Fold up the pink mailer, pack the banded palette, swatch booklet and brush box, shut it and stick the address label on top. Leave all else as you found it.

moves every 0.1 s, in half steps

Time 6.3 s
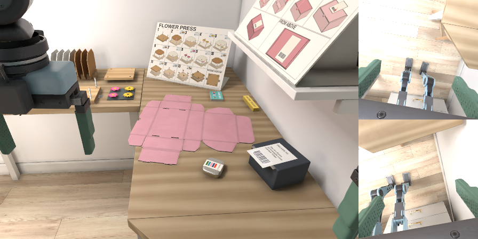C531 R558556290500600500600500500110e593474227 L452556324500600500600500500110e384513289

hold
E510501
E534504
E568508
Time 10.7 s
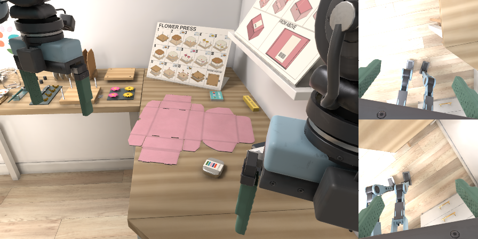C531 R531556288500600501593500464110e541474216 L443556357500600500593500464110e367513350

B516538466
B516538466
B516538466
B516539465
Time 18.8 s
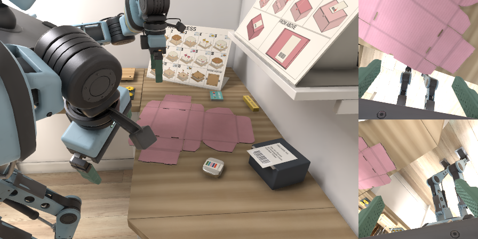C531 R470569342495587549460543419110e418522260 L483572441500600500519500402110e445550499

R514468542549556535500e488548479
R519458543554556541500e491552481
R527452541557556548500e494552484
R535446537559554555500
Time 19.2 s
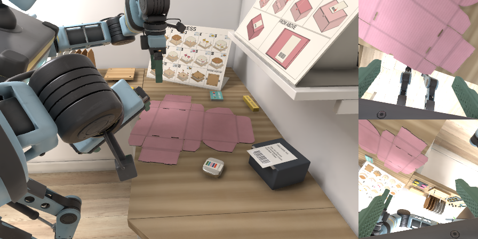C531 R474561351500561579420548463110e416532256 L483572441500600500519500402110e445550499

R541442532564552562500e504562488
R547440526565548571500e509564491
R554440521565544578500e515562496
R560444516566538584500e523562499
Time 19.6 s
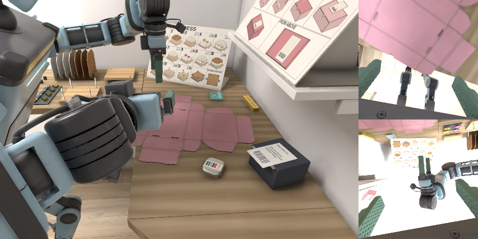C531 R484548357512520597401505511110e418545254 L483572441500600500519500402110e445550499

R566450515567532589500e531564505
R571462514566524596500e537560509
R576474515564518600500e541548515
R578488521562514603500e550546523
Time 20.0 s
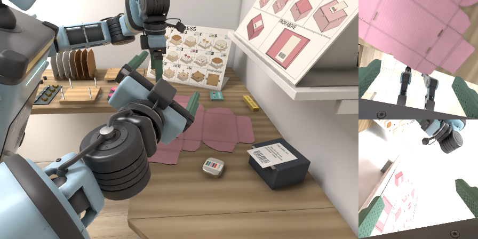C531 R499539360529486595427433513110e426558257 L483572441500600500519500402110e445550499

R575504529559508606500e551540524
R571518538555502608500e557534531
R566534549552500610500e560526536
R556546562545498609500
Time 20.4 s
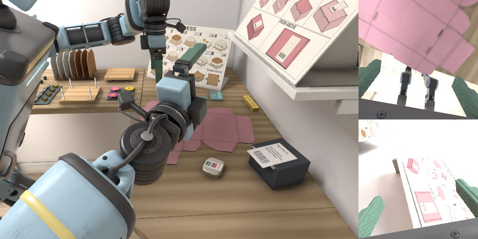C531 R514542368547479586498403477110e438565263 L483572441500600500519500402110e445550499

R545562574538496608500
R532570579531498608500
R521578581524500608500e559486545
R508584579516504605500e560472550
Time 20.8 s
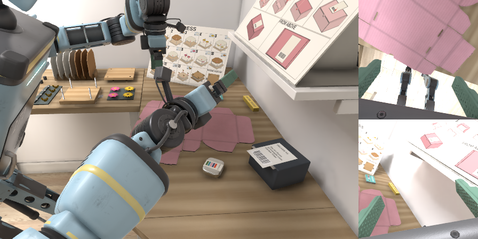C531 R522557385554500584567440457110e452566273 L483572441500600500519500402110e445550499

R501586572508510599500e556468549
R490590562502514594500e552464552
R482588549495518590500e545454547
R476586534488524582500e541450549
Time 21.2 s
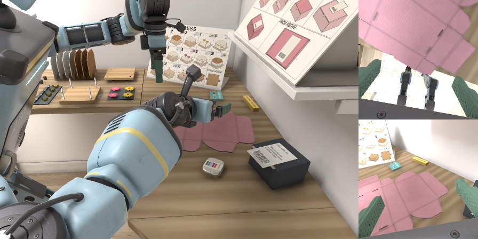C531 R520576399550536579585498448110e463558284 L483572441500600500519500402110e445550499

R472582519481528575500e535446547
R468576504478532568500e529444545
R468568490474536560500e523442541
R471560479473538552500e520446544
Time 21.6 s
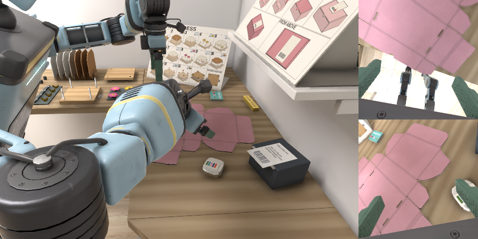C531 R514593400539570560563528427110e469546293 L483572441500600500519500402110e445550499

R473548469471540544500e515444540
R476542458471542538500e509444539 Le498496503
R481528454472540532500e504442535
R480526452471540526500e502452531
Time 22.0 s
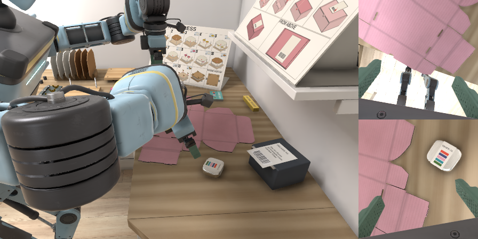C531 R509602392530590533529524408110e471535301 L483572441500600500519500402110e445549500

R485510452473538520500e500458527
R486508454476534517500e499462526
R489504457479532512500e497464522
R491502461481528509500e496468519
